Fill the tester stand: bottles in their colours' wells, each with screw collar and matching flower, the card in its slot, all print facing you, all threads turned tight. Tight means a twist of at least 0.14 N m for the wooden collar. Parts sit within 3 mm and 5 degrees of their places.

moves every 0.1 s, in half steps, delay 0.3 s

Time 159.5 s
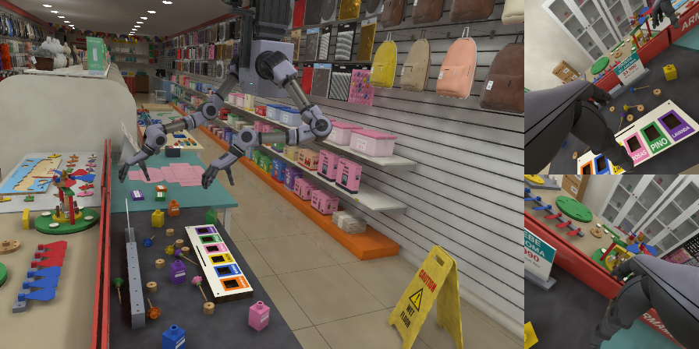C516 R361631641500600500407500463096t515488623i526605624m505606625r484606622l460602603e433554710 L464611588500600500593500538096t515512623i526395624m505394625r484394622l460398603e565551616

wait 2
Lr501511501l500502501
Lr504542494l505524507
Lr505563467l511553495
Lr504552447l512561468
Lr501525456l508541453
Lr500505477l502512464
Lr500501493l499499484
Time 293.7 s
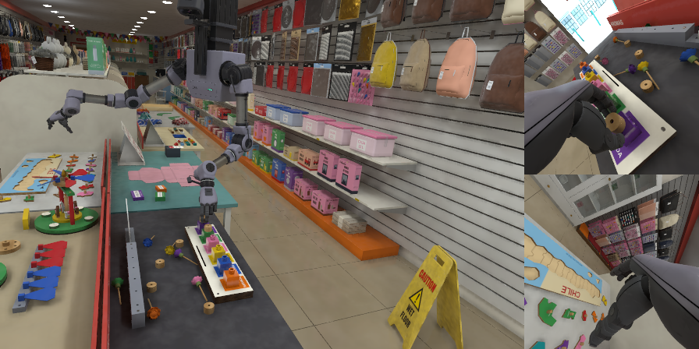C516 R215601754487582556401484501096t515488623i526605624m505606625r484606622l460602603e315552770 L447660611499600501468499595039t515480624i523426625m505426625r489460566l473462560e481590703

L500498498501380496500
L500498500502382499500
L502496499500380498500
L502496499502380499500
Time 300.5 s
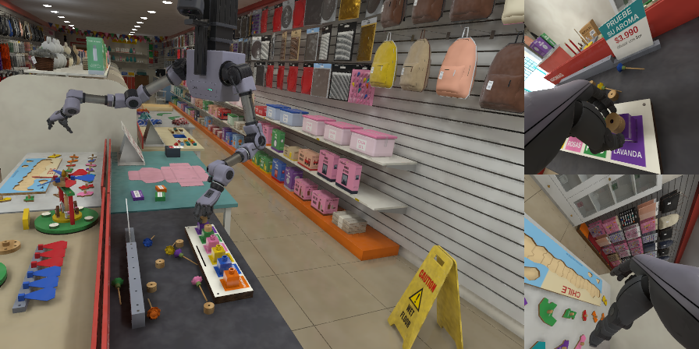C516 R215601753487582556401484501096t515488623i526605624m505606625r484606622l460602603e315552770 L447661611500600501555499583039t515480624i523427625m505426625r489460566l473462559e499586696

L499500498497392497500
L499498498498390500500
L499496498499404498500
L499496498499444498500
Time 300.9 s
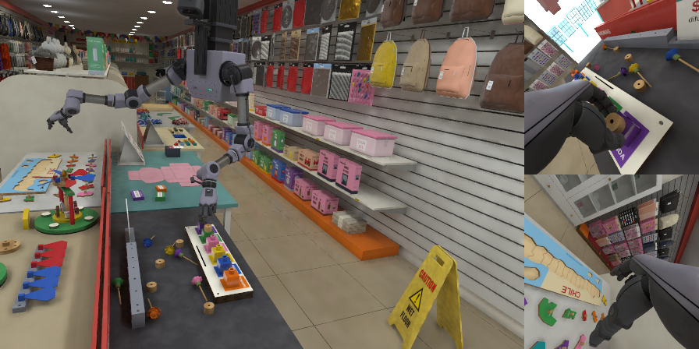C516 R216601753487582556401484501096t515488623i526605624m505606625r484606622l460602603e315552770 L447661611500600501483499599039t515480624i523426625m505426625r489460566l473462559e484590703

L500498500499480498500
hold
hold
L499500498500504500500t500498500i500501500m500502500
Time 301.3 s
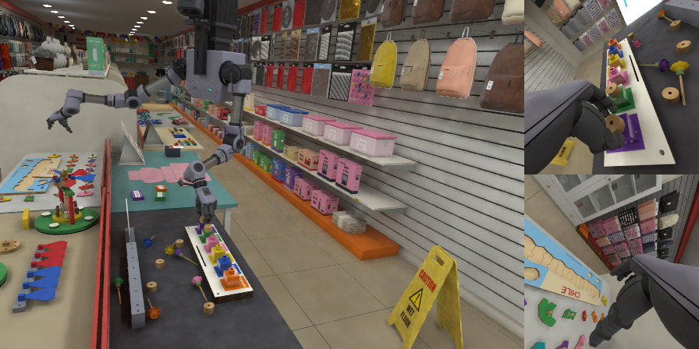C516 R215601753487582556401484501096t515488623i526605624m505606625r484606622l460602603e315552770 L447660610499600500434500575039t515480624i523426625m505426625r489460566l473462559e470590698

L500500500500508500500t500494500i500505500m500506500
L502500500500510500500t500491500i499508500m500509500
L500500500500518500500t500490500i499510500
L498502500500548500500t500494499i500501500m500501499r500500499
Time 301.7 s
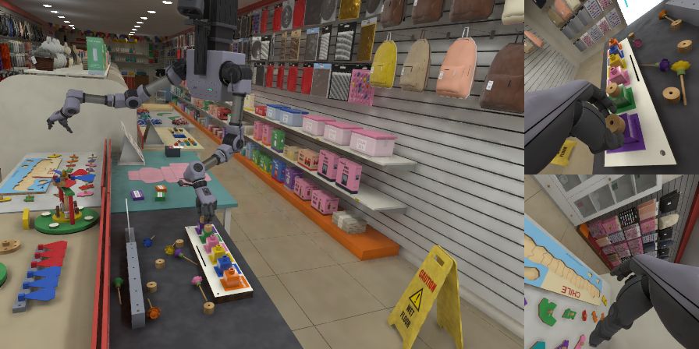C516 R215601753487582556401484501096t515488623i526605624m505606625r484606622l460602603e315552770 L447661610500600500435500576038t515479624i523427625m505427625r489460566l473462559e470590698

L500502500500580500500t501481494i500505498m500506496r500500497l500500498
L501502502500596500500t503469488i499510496m500512494
L502502500500598500500t503469488i499513496m500514494r500500497l500500497
L502502500500600500500t503469487i499517495m500518493r500500497
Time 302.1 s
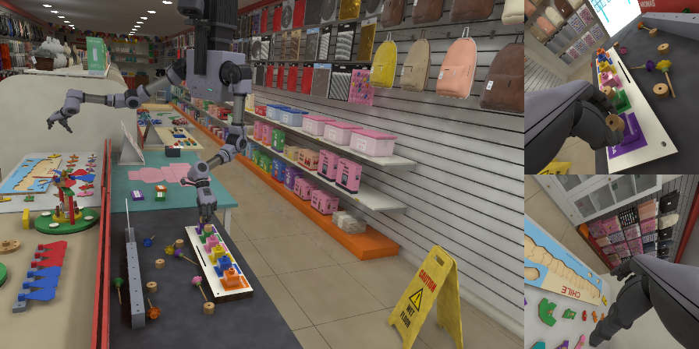C516 R215601753487582556401484501096t515488623i526605624m505606625r484606622l460602603e315552770 L446661611500600500458500591028t515475625i522432625m505432625r489460566l473462559e474590700

L502502500500602502500l500500498
L500502500500600502500r500500497l500500498
L500502500500594500500r500499497l500500498
L500502500502594500500
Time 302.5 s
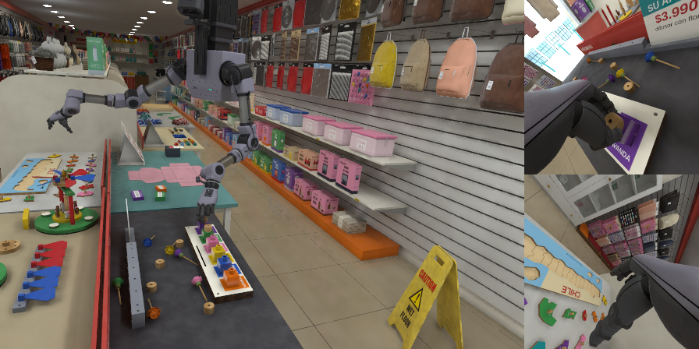C516 R216601754487582556401484501096t515488623i526605624m505606625r484606622l460602603e315552770 L447661611501600500529499596025t516472624i522432625m505432624r489460562l473462556e489589703

L502502500502600500500t502468487r500499497l500499498
L502502500502600500500
L500502500502598500500
L500500498503576503500r500499499l500499498
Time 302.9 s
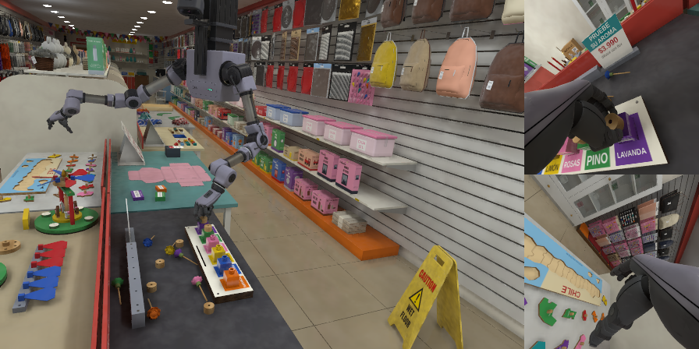C516 R216601753487582556401484501096t515488623i526605624m505606625r484606622l460602603e315552770 L447661611501600500584499553025t516472624i522433625m505433624r488459558l473462554e501585692

L500500500503552503500
L500500500502540500500
L500500500502536499500
L498500500502536500500
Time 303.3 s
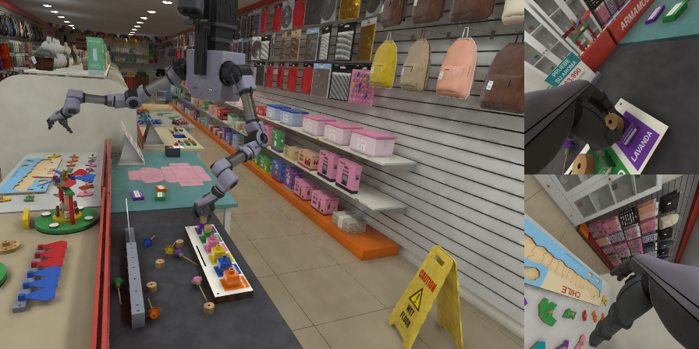C516 R216601753487582556401484501096t515488623i526605624m505606625r484606622l460602603e315552770 L447661611500600499600500494025t515472624i522433625m505432624r488458556l472461552e501581676

L498500500500536500500
L500500500500534500500
L500500502500536498500
L500502500500536498500
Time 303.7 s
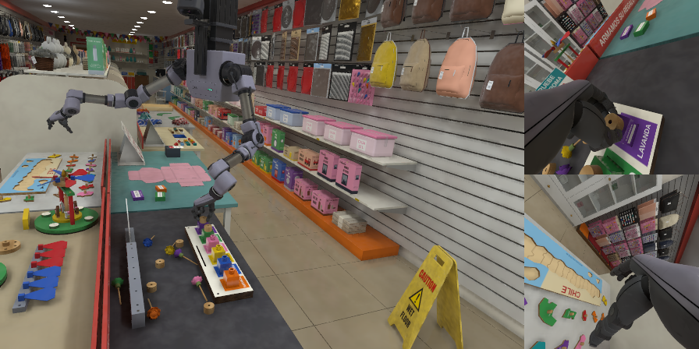C516 R216601753487582556401484501096t515488623i526605624m505606625r484606622l460602603e315552770 L447661611500600500594500467025t515472624i522433625m505432624r488457556l472460551e495580670

L498500500500536500500
L500500500502534500500
L500500502502534499500
L500500500500536498500
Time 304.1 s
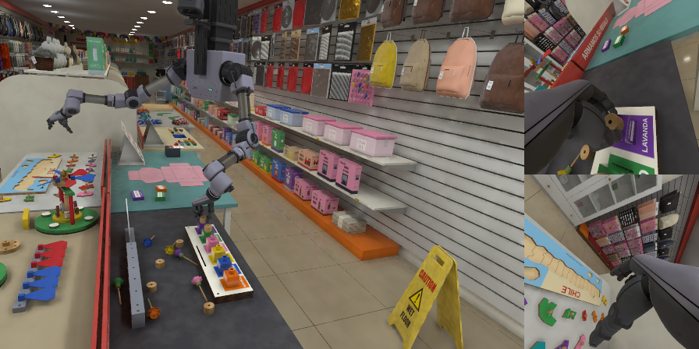C516 R216601753487582556401484501096t515488623i526605624m505606625r484606622l460602603e315552770 L447661611500600499582500443025t515472624i522433625m505432625r488457556l472460551e489580665

L500500502500536500500
L500500500500536500500
L500502500500534498500
L498502500500534498500
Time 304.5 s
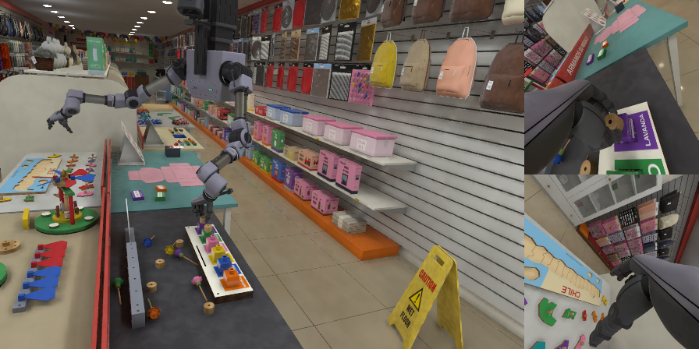C516 R216601753487582556401484501096t515488623i526605624m505606625r484606622l460602603e315552770 L447661611500600500565500424025t515472624i522433625m505432625r488457556l472460551e481578660

L500500502500536500500
L500500502500536500500
L500500500500534498500
L500500500500536498500
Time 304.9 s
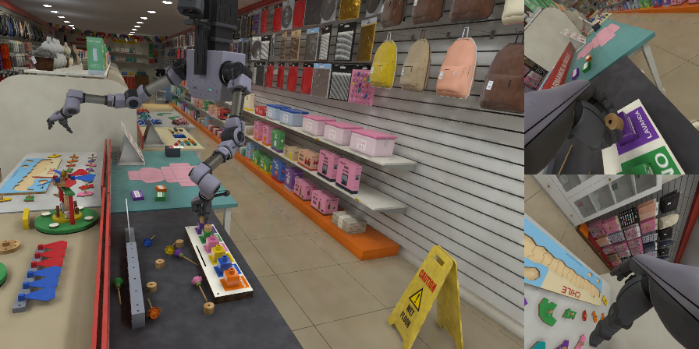C516 R216601753487582556401484501096t515488623i526605624m505606625r484606622l460602603e315552770 L447661611500600500542500409025t515472624i522433625m505432625r488457556l472460551e472576656

L500500502500536500500
L500500502500536500500
L500502502500534498500
L501502502500526498500
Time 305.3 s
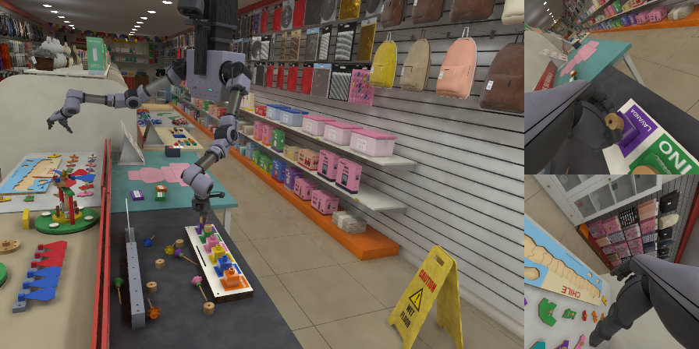C516 R215601753487582556401484501096t515488623i526605624m505606625r484606622l460602603e315552770 L447661611500600500517500401025t516472624i522433625m505433625r488457556l472460551e464574653

L501500502500518500500
L501500502500514500500m500515494l500499500
L501502502500514498500
L500500500500498500500
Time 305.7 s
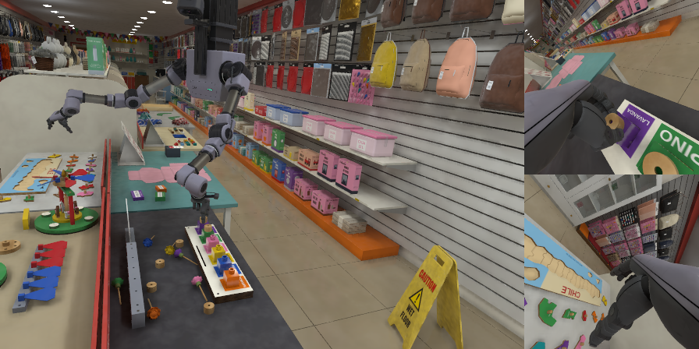C516 R215601753487582556401484501096t515488623i526605624m505606625r484606622l460602603e315552770 L447661611500600500496500400025t518473624i522433625m505433624r488457556l472460551e458572652

hold
hold
hold
hold
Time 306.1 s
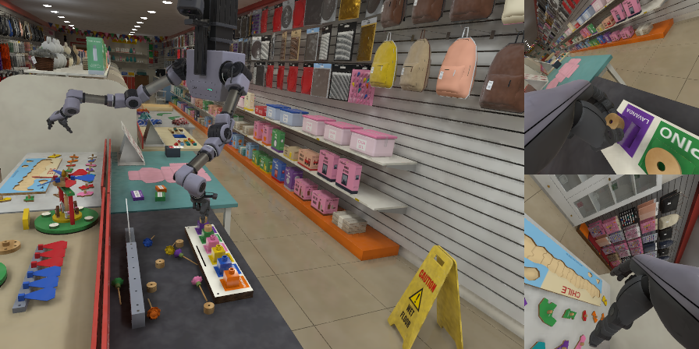C516 R215601753487582556401484501096t515488623i526605624m505606625r484606622l460602603e315552770 L447661611500600500493500400025t517473624i522433625m505433625r488457556l472459551e457571652

L500502502t499477492i499511497m500511496
Lt500493498i500503499m500503499
Lt500501500i500499500m500499500
L500498502500500500500
L501486502500496500500i500499500m500499500
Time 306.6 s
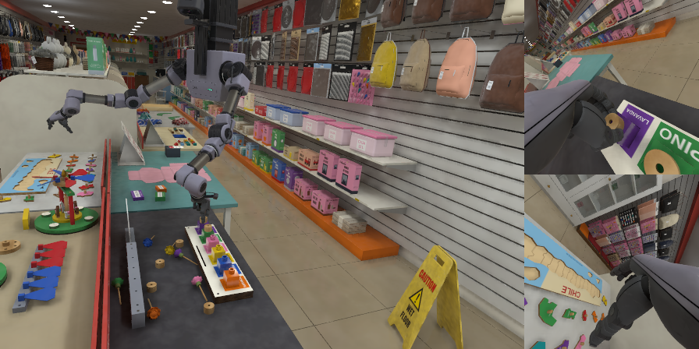C516 R216601753487582556401484501096t515488623i526605624m505606625r484606622l460602603e315552770 L447661611500600500494500400025t517473624i522433625m505433625r488457556l472459551e457572652

L504476501500486500500t500499500i500499500m500499500
L508468502500464500500t500502500i500497500m500497500
L509470506500440500500t499508500i501493500m500492500r500501503l500501503
L516480512500416500500t498511500i501489500m500490500r500501505l500501504
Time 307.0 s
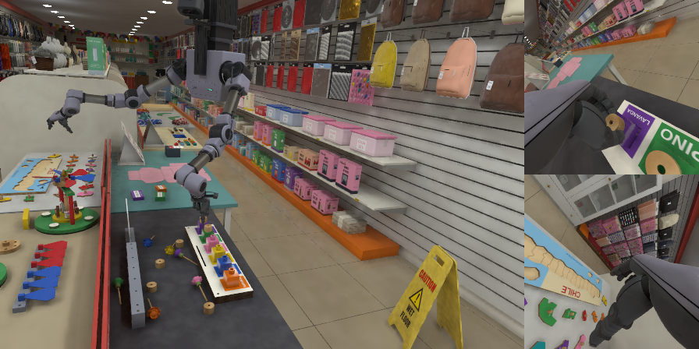C516 R215601753487582556401484501096t515488623i526605624m505606625r484606622l460602603e315552770 L447660611500600500495500400029t517476624i522432625m505431625r488457556l472459551e459573653

L515490514500402502500t498512500i501488500m500489500r500501505l500501504
L515494514501396502500t499511500i501488500m500489500r500501506l500501504
L515496514501394502500r500501505l500501504
L515496514500392502500r500501504l500501503
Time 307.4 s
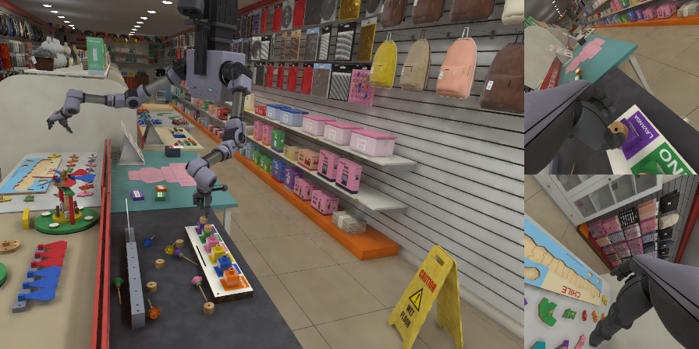C516 R215601753487582556401484501096t515488623i526605624m505606625r484606622l460602603e315552770 L449654612501600499536499407042t517481624i523425625m505424625r488458558l472460553e477578659

L517494515499392504500i500499500l500501502
L517494515499394504500
L516496512500398502500l500501501
L514496512500400502500
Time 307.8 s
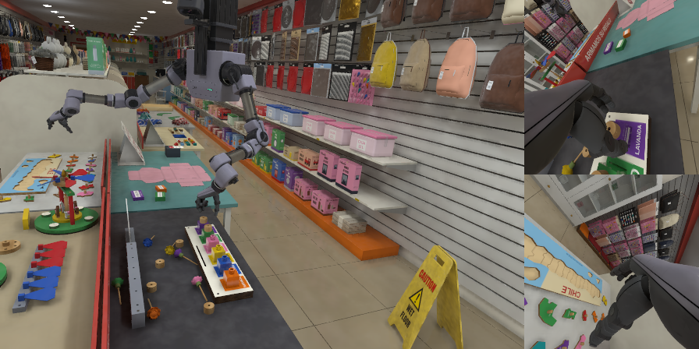C516 R216601753487582556401484501096t515488623i526605624m505606625r484606622l460602603e315552770 L452653615502600500591498459063t515492624i524414625m505414625r489460565l473461558e504578671

L512496511498404501500
L512496511496410501500
L510498511496420501500
L509498506498440501500
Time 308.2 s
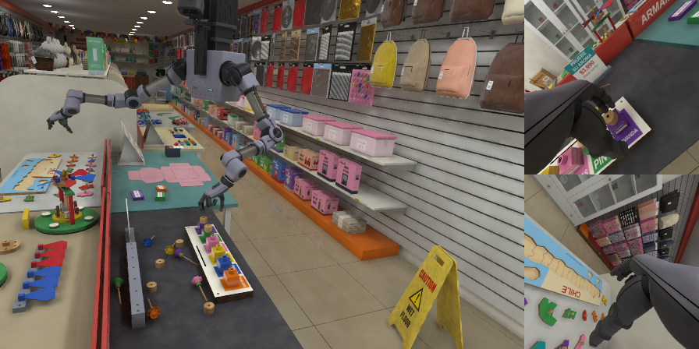C516 R216601753487582556401484501096t515488623i526605624m505606625r484606622l460602603e315552770 L456652619501600502594498533064t515493624i524413625m505413625r489460566l473462559e519575688

L505498503498462500500
L504498499498480500500
L500502500498492500500
L500502500
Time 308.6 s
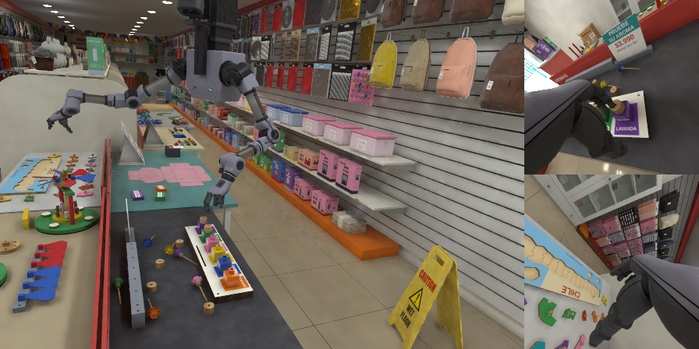C516 R215601754487582556401484501096t515488623i526605624m505606625r484606622l460602603e315552770 L458651621499600501561500579064t515493624i524413625m505413625r489460566l473463559e516579704

hold
B500501499
B504508490
B510522475
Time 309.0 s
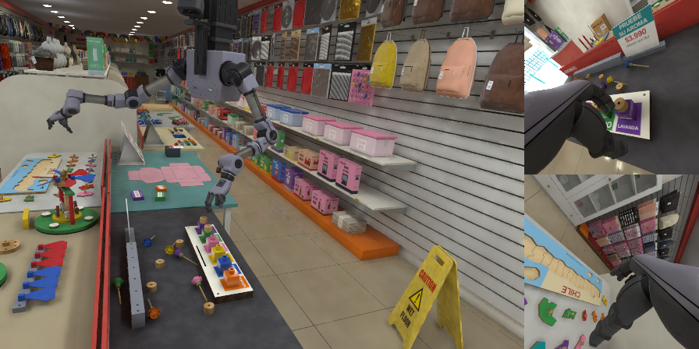C516 R216601753487582556401484501096t515488623i526605624m505606625r484606622l460602603e315552770 L458651621500600500553500585064t515493624i524413625m505413625r489460566l473463559e514580707

B516536460
B520546449
B522549444
B521545448
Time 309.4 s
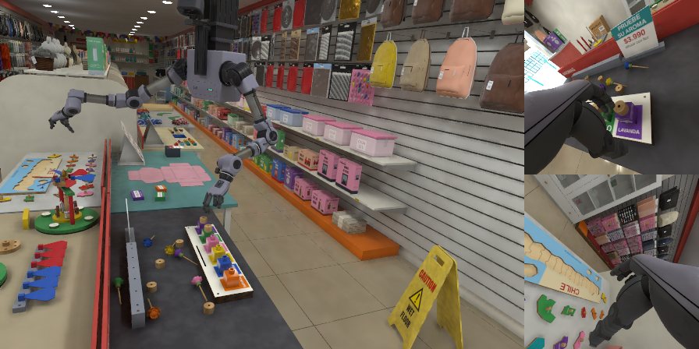C516 R217601758489582557401484504096t515488623i526605624m505606625r484606622l460602603e318552770 L456652617500600500556500583064t515493624i524413625m505413625r489460566l473463559e515580700

B517537458
B510523474
B504508490
hold
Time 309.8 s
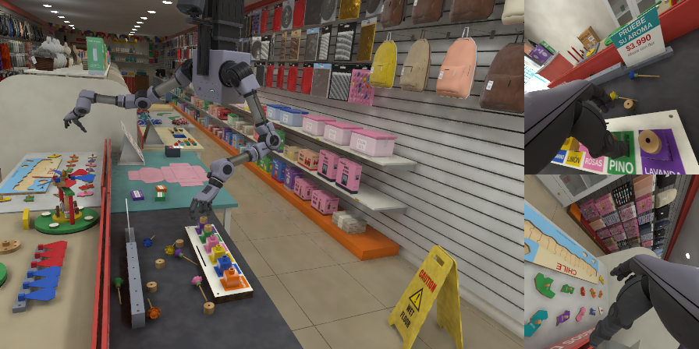C516 R231601771498582557403484520096t515488623i526605624m505606625r484606622l460602603e332552769 L445651595500600500568500573064t515493624i524413625m505413625r489460566l473463559e515580669

hold
hold
hold
hold
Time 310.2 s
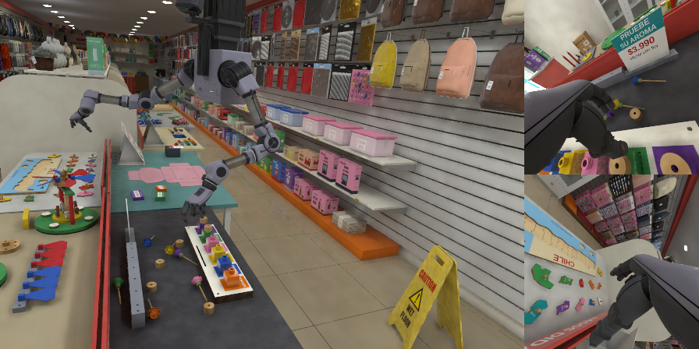C516 R235601775501582558404484524096t515488623i526605624m505606625r484606622l460602603e336552767 L440651589500600500572500570064t515493624i524413625m505413625r489460566l473463559e514580659

L494504499500486500500
L484510496500468500500
L473518493500442500500
L463524491500418500500
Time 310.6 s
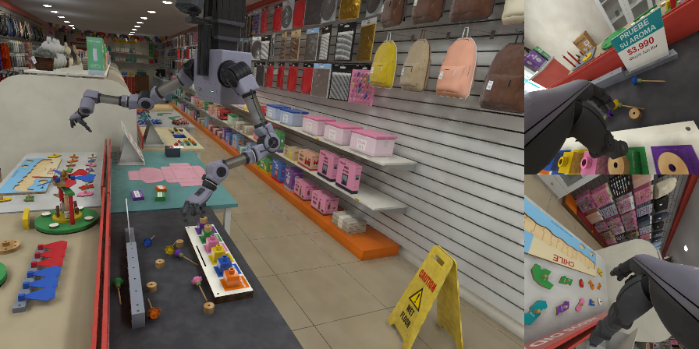C516 R235601775501582558404484524096t515488623i526605624m505606625r484606622l460602603e336552768 L440651589500600500572500570064t515493624i524413625m505413625r489460566l473463559e514580659

L455528489500404500500
L453530488498402500500
L458530487499410498500
L465530491499426498500
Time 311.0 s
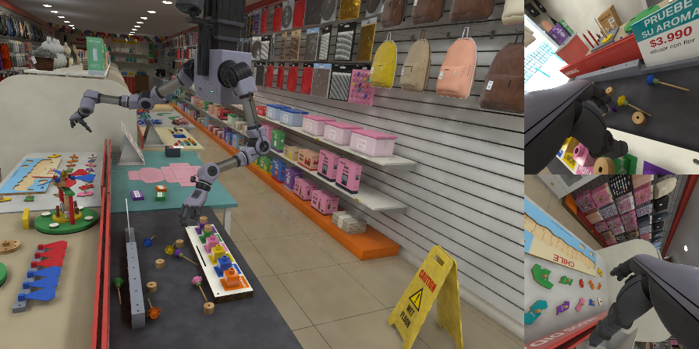C516 R235601775501582558404484524096t515488623i526605624m505606625r484606622l460602603e336552768 L435655588500600500538500593064t515493624i524413625m505413625r489460566l473463559e500586666

L479526493498450500500
L490522498500474500500
L498514500
L500506500
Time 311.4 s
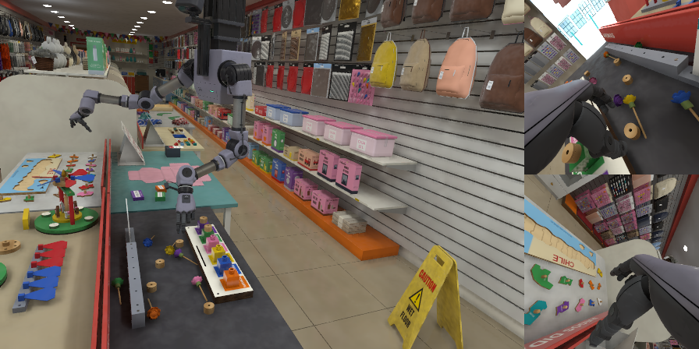C516 R235601775501582558404484524096t515488623i526605624m505606625r484606622l460602603e336552768 L426661585500600500474500597064t515493624i524413625m505413625r489460566l473463559e475590666

hold
L500502498
hold
L500500500
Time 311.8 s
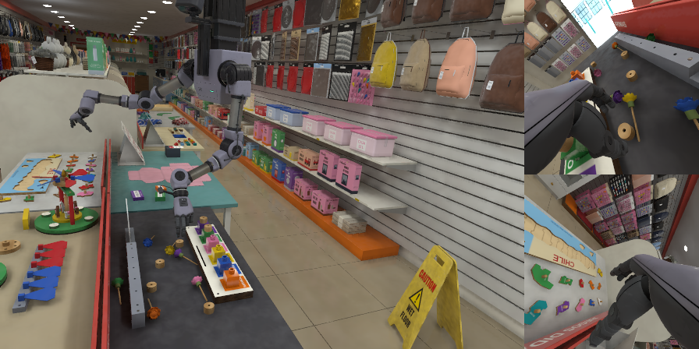C516 R235601775501582558404484524096t515488623i526605624m505606625r484606622l460602603e336552768 L425665585500600500463500593064t515493624i524413625m505413625r489460566l473463559e470590664

hold
hold
hold
L500500502
hold
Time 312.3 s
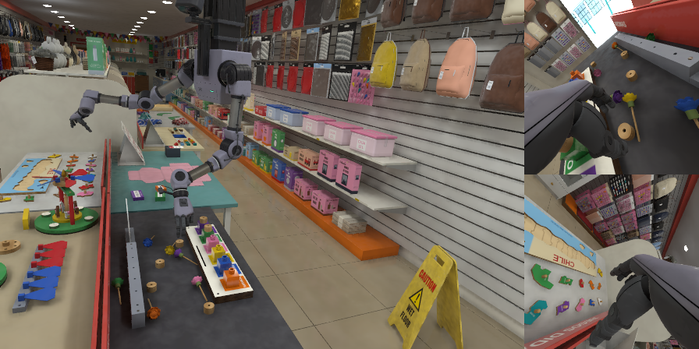C516 R235601775501582558404484524096t515488623i526605624m505606625r484606622l460602603e336552768 L425665585500600500463500593064t515493624i524413625m505413625r489460566l473463559e470590664

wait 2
L502508500t500496500i500505500m500503500
L502520500t500492500i499508500m500507500
L502534499t500489500i499511500m500510500
L502546499t500488500i499511500m500511500
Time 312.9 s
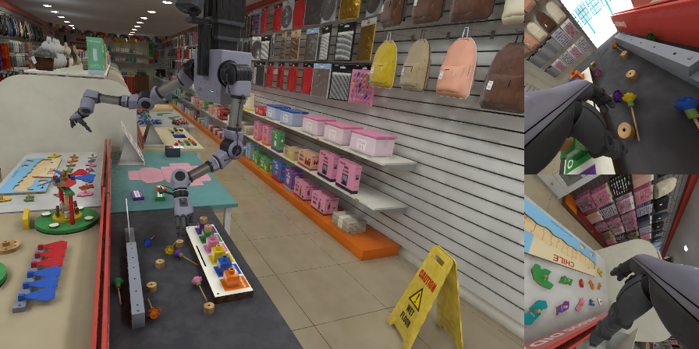C516 R235601775501582558404484524096t515488623i526605624m505606625r484606622l460602603e336552768 L425665585500600500463500593064t515493624i524413625m505413625r489460566l473463559e470590664

L502548500t500490500i499511500m500511500
L500540502t500491500i499510500m500511500
L500526500t500496500i500504500m500505500
L500516500t500498500i500503500m500504500
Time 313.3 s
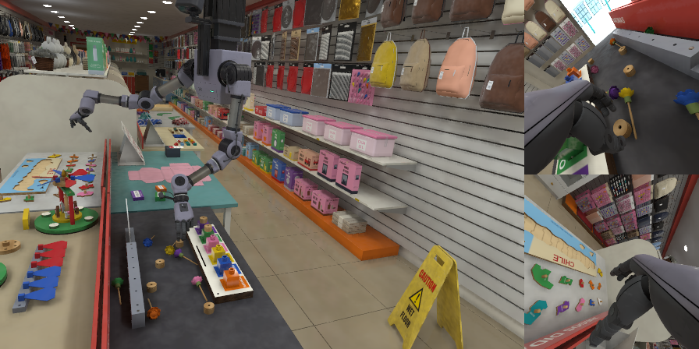C516 R235601775501582558404484524096t515488623i526605624m505606625r484606622l460602603e336552768 L426672585500600500463500593044t515482624i523424625m505423625r489460566l473463559e469590662

Lt501490498i500504499m500504499r500500499l500500499
Lt502477493i499511497m500510496r500500497l500500497
Lt503468488i499516495m500514494
Lt503472490m500512495r500500497
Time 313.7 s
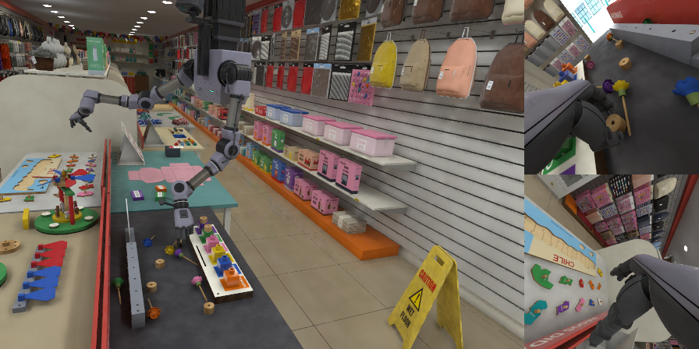C516 R235601775501582558404484524096t515488623i526605624m505606625r484606622l460602603e336552768 L426678585500600500463500593030t515476624i522431625m505432625r489460566l473463559e466590660

Li499517495m500514495r500500497l500500498
Lt503475491i499516495m500513495l500500498
L500498500500498500500t502478493i499514496m500511496r500500497l500500498
L502490499t502481494i499512497m500509497r500499497l500500498
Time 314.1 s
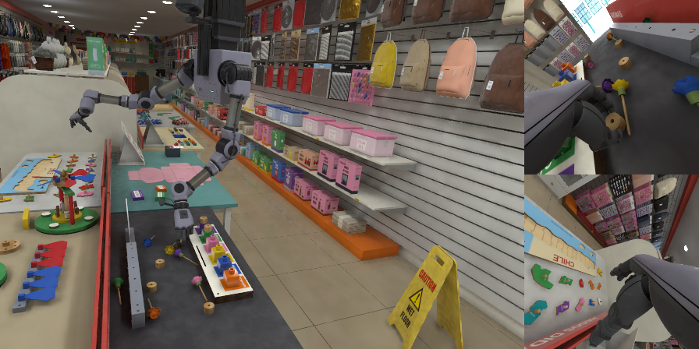C516 R235601775501582558404484524096t515488623i526605624m505606625r484606622l460602603e336552768 L426678585500600500463500593025t515473624i522432625m505434624r489460563l473463557e466590660

L505478497500494500500t502483495i499511497m500508497l500499498
L520462493500474500500t502485496i499510498m500507498r500499498l500499498
L536450486500452500500t502486497r500499498l500499498
L555444479500426500500t502487497
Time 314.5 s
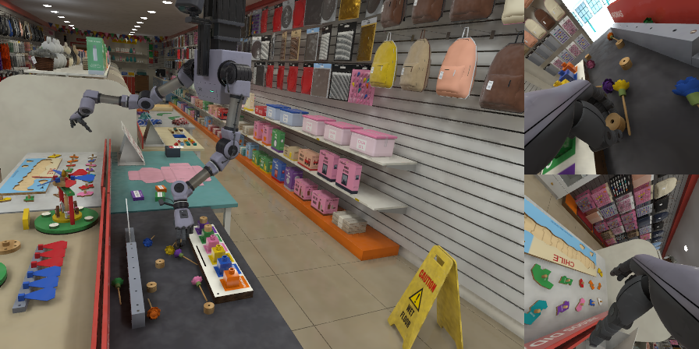C516 R235601775501582558404484524096t515488623i526605624m505606625r484606622l460602603e336552768 L426678585500600500463500593025t515473624i522432625m505434625r489460559l473463554e466590660

L568444474500406498500i499509498m500506498r500499499l500499499
L576448470500398498500i499508498m500505498r500499499
L578450468500394498500t502487497i499507498m500504499l500499499
L580450469502392499500l500499499
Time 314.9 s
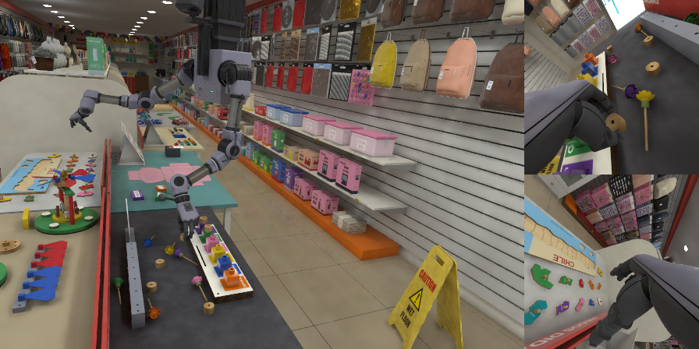C516 R235601775501582558404484524096t515488623i526605624m505606625r484606622l460602603e336552768 L433668583499600499433500575026t515475624i522433625m505434625r488458556l473461552e468590658

L576454470502396499500t501488497
L571466472502404499500
L562480476502418499500m500505498
L543496486502444499500t502487497i499508498
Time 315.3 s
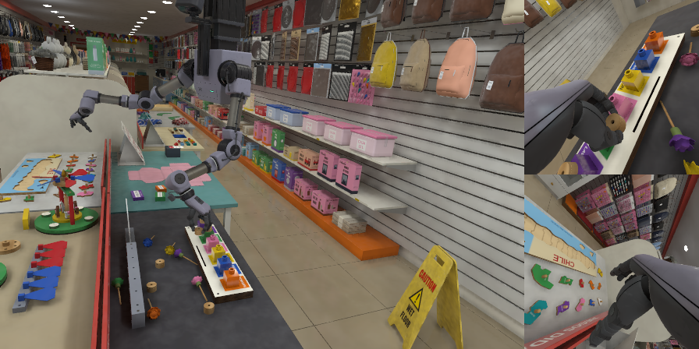C516 R235601775501582558404484524096t515488623i526605624m505606625r484606622l460602603e336552768 L449657576499600499400499508026t515475624i522433625m505434625r488457556l472460551e470587643

L521506491500472498500t502486497
L507510498500490500500i499509498
L502506500
hold
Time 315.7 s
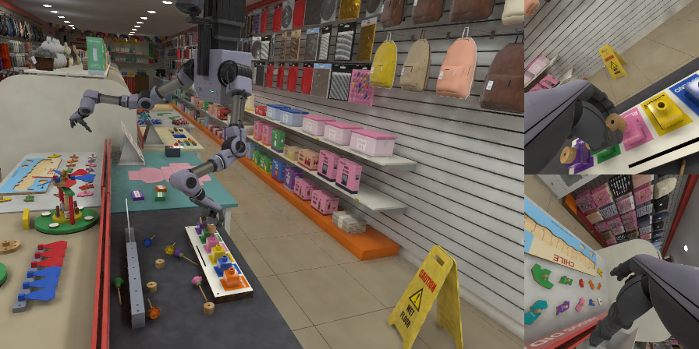C516 R235601775501582558404484524096t515488623i526605624m505606625r484606622l460602603e336552768 L462652572500600500413500451026t515475624i522433625m505434625r488457555l472460551e476582628

L500502500
hold
Lt501487497i499508498
L500500498501500502500t501488497
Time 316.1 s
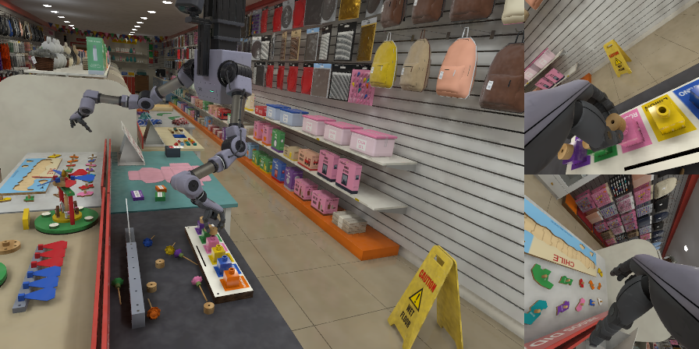C516 R235601775501582558404484524096t515488623i526605624m505606625r484606622l460602603e336552768 L463654571500600500415500448026t515475624i522433625m505434625r488457555l472460551e476581627

L505506495511500513500m500504498
L510512492519500523500
L511510490519500523500
L505508495514500518500
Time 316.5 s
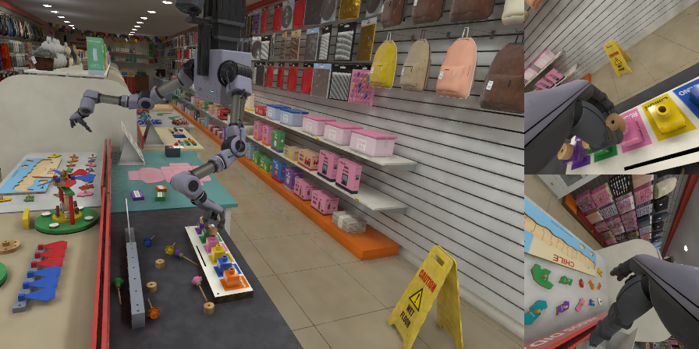C516 R235601775501582558404484524096t515488623i526605624m505606625r484606622l460602603e336552768 L463654571499600500415499448026t515475624i522433625m505434625r488457555l472460551e476581627

L498506501t502486497m500505499
L495502505i499509498
L494502507494500492500t502486496
L495504505487500484500m500505498
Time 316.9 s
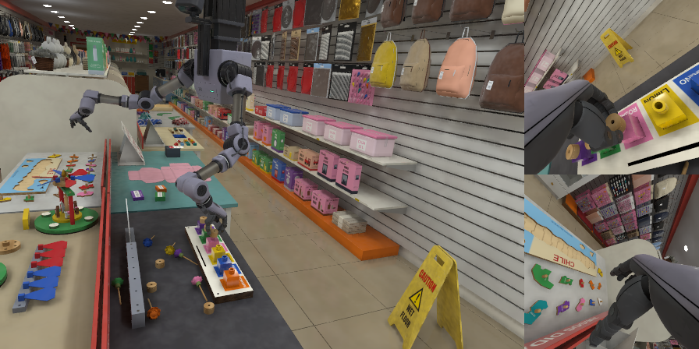C516 R235601775501582558404484524096t515488623i526605624m505606625r484606622l460602603e336552768 L464656570484598513415493447026t515475624i522433625m505434625r488457555l472460551e478578621

L495506505485500480500t501488497i499508498
L495504505483500477500
L497502503487500484500
hold
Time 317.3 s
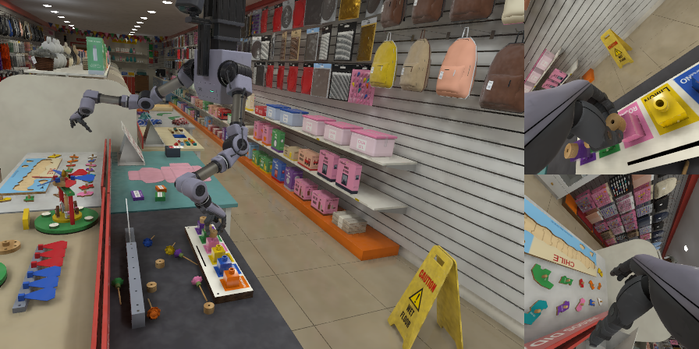C516 R235601775501582558404484524096t515488623i526605624m505606625r484606622l460602603e336552768 L463657571488599509415495447026t516474624i522432626m505434625r488457555l472460551e477579624

hold
hold
hold
L500502500499506498500t501484496i499510497m500506498
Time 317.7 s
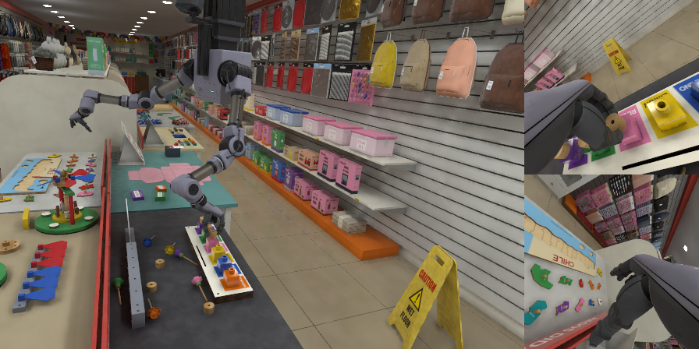C516 R235601775501582558404484524096t515488623i526605624m505606625r484606622l460602603e336552768 L463658572499600501415499448026t515474624i522433626m505434625r488457555l472460551e473581627

L498506500499522498500t502483496i499511497
L498506501500558500500t502482496i499512497m500508498
L500504502500594500500t502481495
L501504504498610500500
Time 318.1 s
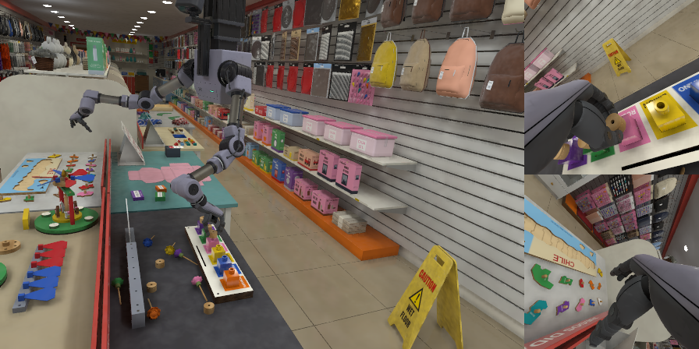C516 R235601775501582558404484524096t515488623i526605624m505606625r484606622l460602603e336552768 L463658571500600500414500449026t515474624i522433626m505434625r488457555l472460551e473581627

L500502502498614500500t501484496i499511497m500506498
L500502500500614500500t501486496i499510497
L500502502500618500500t501487497i499509498m500505498
L500502502500616502500t501488497i499508498m500504498
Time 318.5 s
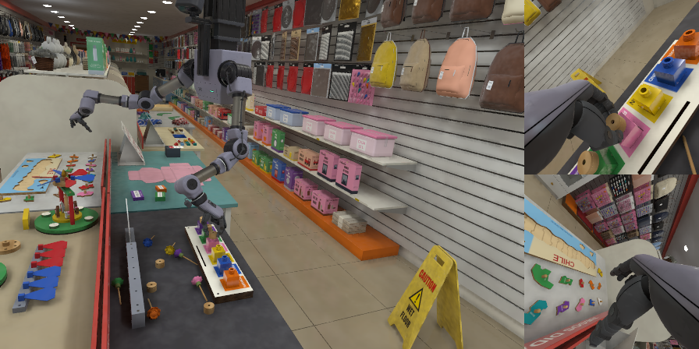C516 R235601775501582558404484524096t515488623i526605624m505606625r484606622l460602603e336552768 L463659572500600500400500507026t516474624i522433626m505435625r488457555l472460551e479586639

L500502502500616502500
L500502502500616502500
L500502502500614502500t501487497i499509498m500505499
L501502502501608502500t501486496i499510497m500506498
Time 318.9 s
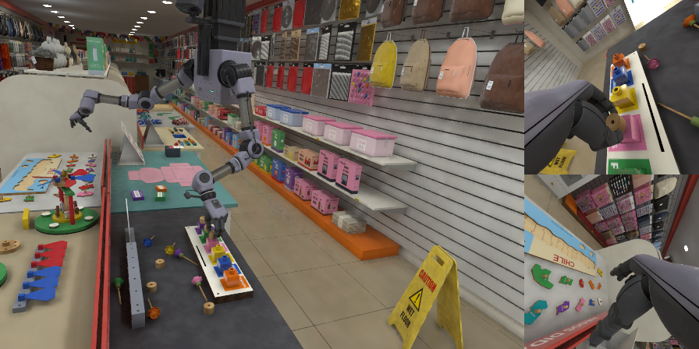C516 R235601775501582558404484524096t515488623i526605624m505606625r484606622l460602603e336552767 L463659571501600500439500580026t515475624i522433626m505434625r488457555l472460551e497586652

L501502502501608502500t502485496i499511497
L502502500500594502500
L502502500500578502500t502484496m500506498
L500502500501570502500t501483496i499511497m500507498
